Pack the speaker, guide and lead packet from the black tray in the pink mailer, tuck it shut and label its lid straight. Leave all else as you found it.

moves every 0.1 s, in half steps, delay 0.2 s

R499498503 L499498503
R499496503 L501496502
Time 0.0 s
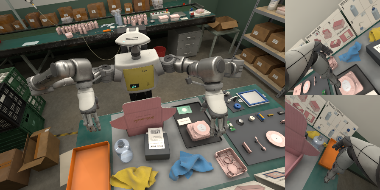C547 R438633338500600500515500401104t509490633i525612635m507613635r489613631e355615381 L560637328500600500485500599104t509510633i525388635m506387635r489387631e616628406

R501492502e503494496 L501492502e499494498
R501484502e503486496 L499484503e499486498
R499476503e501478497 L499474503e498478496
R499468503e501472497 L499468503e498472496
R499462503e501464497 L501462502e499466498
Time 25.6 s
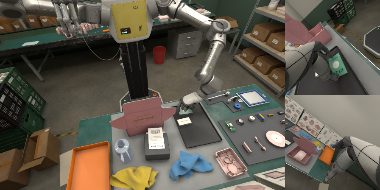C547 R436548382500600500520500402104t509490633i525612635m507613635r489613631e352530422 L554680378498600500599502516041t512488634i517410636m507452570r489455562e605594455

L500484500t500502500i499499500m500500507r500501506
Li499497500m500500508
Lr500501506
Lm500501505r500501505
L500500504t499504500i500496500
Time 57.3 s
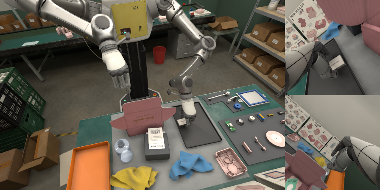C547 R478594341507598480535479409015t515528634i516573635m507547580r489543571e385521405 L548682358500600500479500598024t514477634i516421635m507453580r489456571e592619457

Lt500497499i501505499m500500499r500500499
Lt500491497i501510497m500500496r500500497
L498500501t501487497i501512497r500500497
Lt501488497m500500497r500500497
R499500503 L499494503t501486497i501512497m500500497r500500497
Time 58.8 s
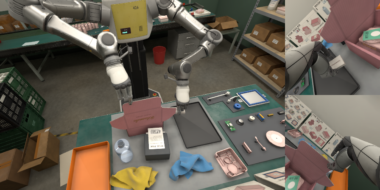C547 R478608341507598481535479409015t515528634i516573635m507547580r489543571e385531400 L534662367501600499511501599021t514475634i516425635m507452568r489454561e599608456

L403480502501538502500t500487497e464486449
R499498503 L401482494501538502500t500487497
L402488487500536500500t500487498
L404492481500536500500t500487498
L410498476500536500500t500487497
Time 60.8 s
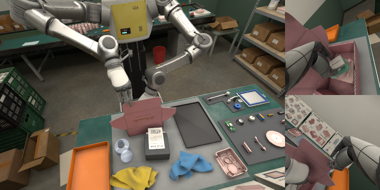C547 R477613341507598481535479409006t516535634i516567635m507547580r489543571e386534399 L487665360500600500570500572021t514475634i516425635m507451567r489453560e574604433

R500512504t501504500i501495500 L501516502t499486497
Rt501504500i500495500 Lt499486497
R501498502t501504500i500495500 Lt499486497
Rt500504500i500495500 Lt499486497
Rt501504500i501495500 Lt498486497
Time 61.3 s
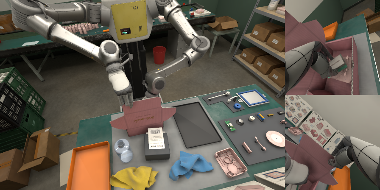C547 R477616341507598481535479409000t517541634i517560636m507547580r489543571e386537398 L487670360500600500570500572021t514475634i516425635m507451567r489453560e573607433

Rt500504498i501495498 Lt498486497
Rt501509496i502490495m500500497r500500497 Lt498486497
Rt501515494i502486494 Lt498486497
Rt502516494i502488494m500500496r500500497 Lt498486497
Rt501515495i502487495m500500497r500500497 Lt498486497
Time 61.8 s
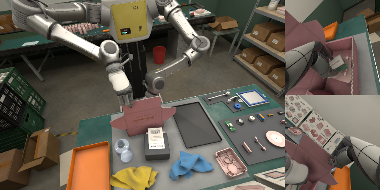C547 R477617341507598481535479409000t517542634i518557635m507547578r489543569e386537398 L487670360500600500570500572021t514475634i516425635m507451567r489453560e573607433

Rt501514496m500500497r500500497 Lt498486497
Rt501514496m500500497r500500497 Lt498486497
Rt501513495i503485494m500500497r500501497 Lt498486497
Rt501513495m500500497r500501497 Lt498486497
R502496504t501513495m500500497r500501497 Lt498486497
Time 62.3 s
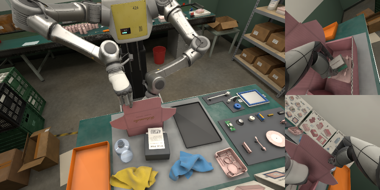C547 R477617341507598481535479409000t517544634i518558636m507547573r489544564e386537398 L487670360500600500570500572021t514475634i516425635m507451567r489453560e573607433

Rt501513495m500500497 Lt498486497
Rt501513495m500501497r500501498 Lt498486497
R501496502t501513495 Lt498486497
Rt501516494i502482492m500501499r500501499 Lt498489498i502511498
Rt503526489i504473487r500501500 Lt499496499i500504499
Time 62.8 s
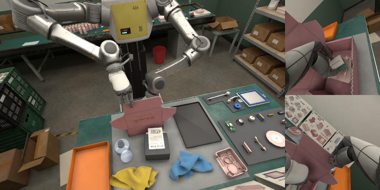C547 R478617341507598481535479409000t517543634i519558636m507548568r489546561e386537398 L487670360500600500570500572021t514475634i516425635m507451567r489453560e573607433

Rt503529486i506471484 Lt500501500i499500500
Rt503529486i506470484 Li500499500
Rt503529486 Lt500501500
Rt503528486 Li501499500
Rt503528486 Lt500503500i500497500
Rt503528486 Lt499506500i500493500m500501504r500501503
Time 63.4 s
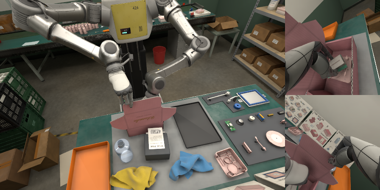C547 R478616341507598481535479409000t518544634i518557635m507548568r489546561e386537398 L487670360500600500570500572024t514477634i516422635m507451567r489453560e573607433

Rt503528487 Lm500502507r500503506
Rt503528487 Lm500502508r500503507
Rt503528487 Lm500500507r500502506
Rt503528487 Lm500500505r500500505
Rt503528487 L501494502m500500503r500500503
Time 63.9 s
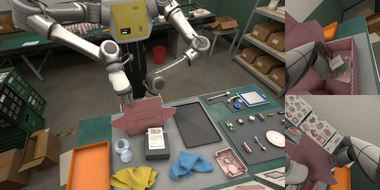C547 R478616341507598481535479409000t518544634i518557635m507548568r489546561e386537398 L487670360500600500570500572032t513483634i516415635m507453576r489457568e573607433

Rt503528487 L502476504m500500502
Rt503528487 L502456504
Rt503528487 L509446509495510498500
R500496504t503528487 L516444517490520498500
R498498510489500497500t503528487 L525456521488528499500
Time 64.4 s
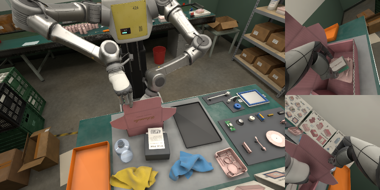C547 R478616341507598481535479409000t518544634i518557635m507548568r489546561e386537398 L488663360500600498572501570033t513483634i516415635m507453580r489457571e575603433

R497500515477500492500t503528487 L530470522486532499500
R495504521471500488500t503528487e478550496 L532474522484534500500
R495508521468500487500t503528487 L531474520486534499500
R496514522466500487500t503528487 L535472515486532499500
R497522520466498487500t503528487 L537470514486532499500e534444509
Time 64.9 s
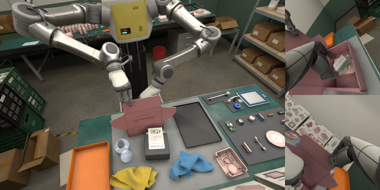C547 R477617344514592462532460414000t518544634i518557635m507548568r489546561e381546398 L495654365499599484588508546033t513483634i516415635m507453580r489457571e587594437

R498532513466498487500t503528487 L538468512486534499500e531436506
R500544504466500487500t503527487 L540468508486534499500e530434509
R500556500467500486500t503527487 L543470504486534499500
R500564500468498487500t503526487e512586496 L545470499486532499500
R501560502472498490500t503527487 L545470494485532497500
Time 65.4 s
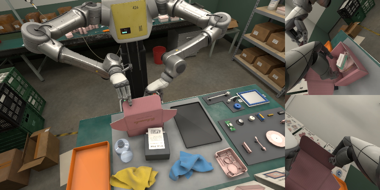C547 R476622345524573436525431432000t518546633i518559636m507548568r489546561e378566397 L505646367494595471598511516033t513483634i516415635m507453580r489457571e596579440

R502548504477500492500t503528486i506469484 L543468495485532497500
R502518504497500499500t504529485 L542468494486534499500
R502488504517500507500t504529486 L543472491486534499500
R502468504529500512500t504529486i506470485e488440499 L543474486486534499500
R502464504533498512500t504530485i506471485e492424498 L543478484486532499500
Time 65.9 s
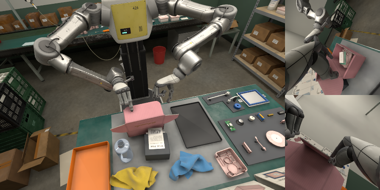C547 R477628345527564428523424440000t517544634i518558636m507548568r489546561e380574397 L516638364485590460598510484033t513483634i516415635m507453580r489457571e601574445

R502470504528498510500t504531485 L541480476485532497500
R502476504520500508500t504531485 L540486472485534497500
R502486504512500505500t504531485 L538490469486532499500
Rt504531485 L535494468487530498500
Rt504531485 L526498472489522497500e472508472
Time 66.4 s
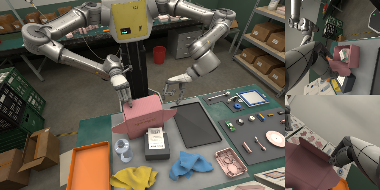C547 R477621346522579443528439426000t517544634i518557635m507548568r489546561e378561397 L527633357472584453589504454033t513483634i516415635m507453580r489457571e600579444

Rt504531485 L516498483495514498500e477502478
Rt504531485 L508498494497506499500e485500485
Rt504531485
Rt504531485 L499498503499500498500
Rt504531485
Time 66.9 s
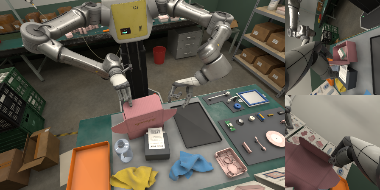C547 R477621346522580444528440426000t517544634i518557635m507548568r489546561e378560397 L531633352467582453583500444033t513483634i516415635m507453580r489457571e596579440

Rt503524489i504478490 Lt500499500i500502500
R501498502t501508497i501492497 L501500497503500501500t501495500i500505500
R500494504t500499500i499500500 L502500495505500502500t501492500i500508500
R496478514i500501500 L502498495505500502500t502490500i500505500
R491460521501498502500 L503498496504500500500t500497500i500505500
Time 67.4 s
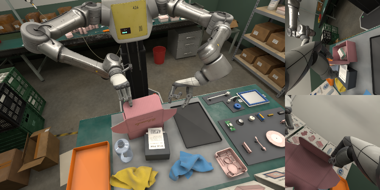C547 R477621346521580444528440425000t517542634i518558636m507548568r489546561e378560397 L531633352467583454583502444026t514479634i516420635m507453580r489457571e595579439

R484454522506486506500t500500499i500501500 L500498500t500498500i500505500
R479460520508474511500t500498499i500503499e459442529 Lt500501500i500501500
R475470513512468514500t499494500i499507500m500499503r500499503e453444534 Lt501492498i501508498m500500499r500500499
R474478507512466514500t498491501i498510500m500498505r500498506e455456535 Lt500499500i500501500m500500501r500500501
R476482502511464512500t498489500i498511500m500499508r500497507 Lr500500501
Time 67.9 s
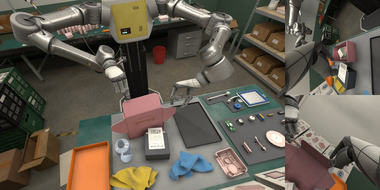C547 R473612351523584452544446428000t517539634i518562635m507548569r489546561e369549403 L531633351467583456582503444017t515473634i517427635m507453580r489457571e594580438

R477486499508464511500i499508500m500500505r500499506 Lt500493499i500507499m500500499r500500499
R476488497507462510500m500501504r500499504 Lt500500501i499500500m499500500r500500499
R477490494506460508500t500498500m500500502r500500503 Lt500497500i500502500
R477494492504460507500m500500502 Lt499503501i499496501m500500501r500500501
R479498491503462505500m500500502
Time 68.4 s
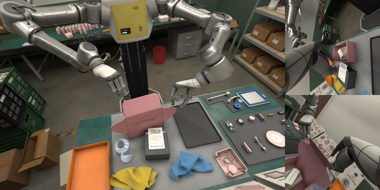C547 R467609351528590466571457444015t515529634i516573635m507547577r489543570e358543411 L531633351467583456583503444012t515470634i516429635m506453580r489457570e594580438

R478502489501462506500m500500502 Li500498500
R479506486500460504500 Lt500501500i500499500
R481508485497460504500
R481510485496460502500
R483510484494462501500
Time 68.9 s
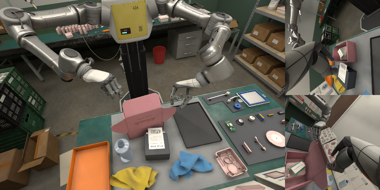C547 R462611347533591477588461473016t515528634i516574635m507547579r489544571e355551413 L531633351467583456583503444015t515471634i516427635m507453580r489457571e594580438

R483514484492464502500
R485516485489462501500
R486518487489462501500
R486518487488464502500
R486520487486466503500
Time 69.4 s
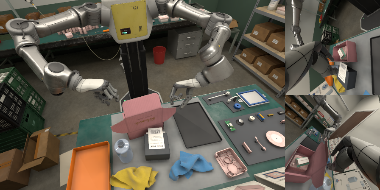C547 R457615343539590483592462509016t515528634i516574635m507547579r489544571e358560409 L531633351467583456583503444015t515472634i516427635m507453580r489457571e594580438

R488522486483466502500
R489522488483466502500
R490524490481466503500
R491526491480468504500
R491526491480468504500
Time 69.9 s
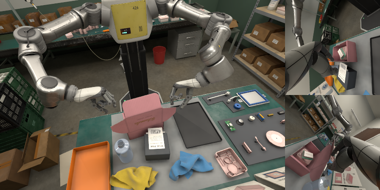C547 R454621339543588482584468544016t515528634i516574635m507547579r489544571e365566404 L531633351467583456583503444015t515472634i516427635m507453580r489457571e594579438

R489524492478468505500
R490526494476470506500
R492526498476472506500
R492524498477472508500
R493524499477474508500
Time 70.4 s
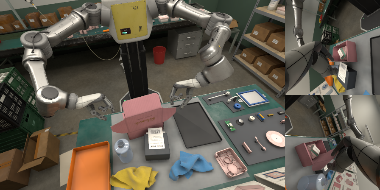C547 R451628336546586476568483571016t515528634i516574635m507547579r489544571e372570400 L531633351467583456583503444015t515472634i516427635m507453580r489457571e594579438

R495518498480480506500
R497512499488488504500
R498504501494494501500
hold
hold
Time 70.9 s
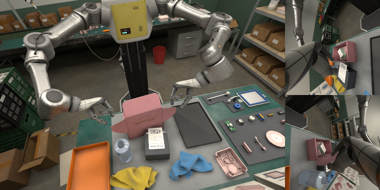C547 R450633335547584472556496583016t515528634i516574635m507547579r489544571e374571399 L531633351467583456583503444015t515472634i516427635m507453580r489457571e594579438

R502496504
hold
hold
L500498504
R500500504
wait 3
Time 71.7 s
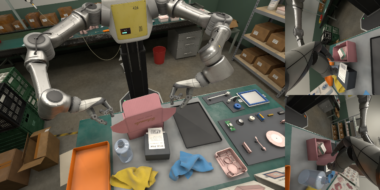C547 R450633335547584472556496583016t515528634i516574635m507547579r489544571e374571399 L531633351467583456583503444015t515472634i516427635m507453580r489457571e594580438

R504498491496494500500 L500498509497494499500
R508498480493488499500 L500498516495488498500
R510498476493486499500 L500498518493486499500
R508498482495488498500 L500498516493488499500
R504498491 L501498511496492500500
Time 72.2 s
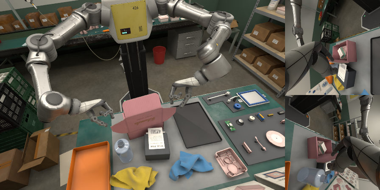C547 R451633331550582472550499586016t515528634i516574635m507547579r489544571e380573397 L531633353471582451586500449015t515472634i516427635m507453580r489457571e598579442

R500498500498498501500
R499498503
hold
R502500504i500498500 L499498503t501498500i500502500
R505504504t500504500i500495500 L496504500t501494500i500505500
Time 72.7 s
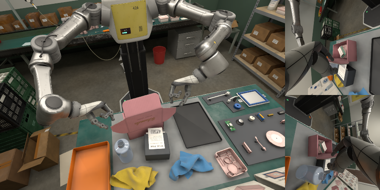C547 R452633330551582472547500588016t515528634i516574635m507547579r489544571e383573396 L531633354473581449588499452015t515472634i516427635m507453580r489457571e600579444

R507512505i500495500 L491512500
R509516504i500494500 L488516499t501495500i500505500
R510516506t501503501i501494500 L490516498t501496500i501505500
R510514506i501494500 L490516498t501496500i501505500e485504485
R510514506t501504500i501494500 L488516499t501496500i501505500e485504485
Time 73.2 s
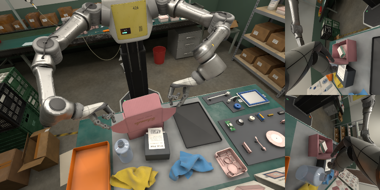C547 R454637330551582472547500588008t516532634i517566636m507547580r489544571e384575395 L529636353473581449588500452005t516464634i517434636m507453580r489457571e598581443

R512516505503500501500t501506500i501494500 L488514499500500500500t501496500i500505500e484512488
R512516505i501494500 L491516500t500501500i500505500
R510514506t501502500i500499500 L493514499t500498499i500502499
R507512505t500505498i500496498 L491512500501500502500t501493498i501505498m500500498r500500499
R506508503t501509497i501492497m500500497r500500497 L493506499t501487496i501507497m500500496r500500497
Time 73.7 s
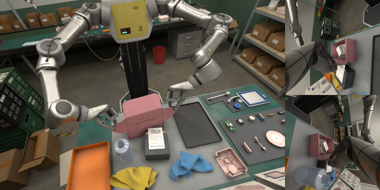C547 R456641331550582474547499588001t516536635i518559636m507547580r489544571e387578395 L526641352473582449588500452000t516463635i518440636m507453580r489457571e596583441

Rt501513496i501489496 Lt501486496i501508497
Rt501512496m500500496r500500497 Lt501488496m500500497r500500497
R500502504t501511497i502492497m500500497r500500497 L499500503499498498500t501489496m500500497r500500497
R500502513498508501500t501511497m500500497r500500497 L496500509499492498500t501489496m500500497r500500497
R499502523498518501500t501510497m500500497r500500497 L492500518499484498500t500489497m500500497r500500497
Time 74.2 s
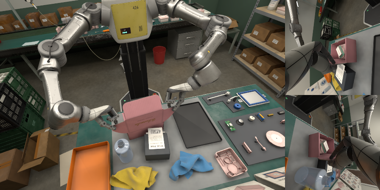C547 R457642331551582474547499588000t517538634i518557635m507547575r489544567e387579395 L525642352472582449588500452000t517460634i518442635m507453575r489456567e596583441

R499502532497524499500t501511497m500500497r500501497 L485502526499476498500t500489497m500500497r500499497
R501502536497528499500t501511496m500500497r500501497 L481502528497472499500t501489497m500500497r500499497
R504500534499530498500t501511496m500500497r500501497 L477500526498470501500t501488496m500500497r500499497e520474516
R508500532499528498500 L477500521498472501500t501488496m500500497r500499498
R511498528498524496500t501511497i500495498m500501498r500501498 L475500518496474502500t501487496i501505499m500499497
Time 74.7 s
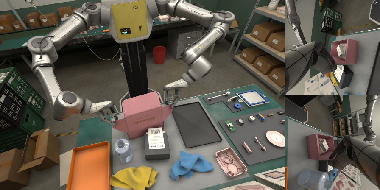C547 R457642337543582462565501576000t517538634i519555634m507547570r489545562e372575400 L522642357485582444596499472000t517461634i518444634m507453571r489455562e602579446

R511498526498524496500 L476498515496476502500t501488496i501504499r500498499
R510498524499522498500 L476498515498478501500t501488496m500499499
R512498523499522498500 L476500515498478501500t501488496
R515500524497524499500 L473500512496476500500t501488496
R519500526497528499500 L472500511496472500500t500489496
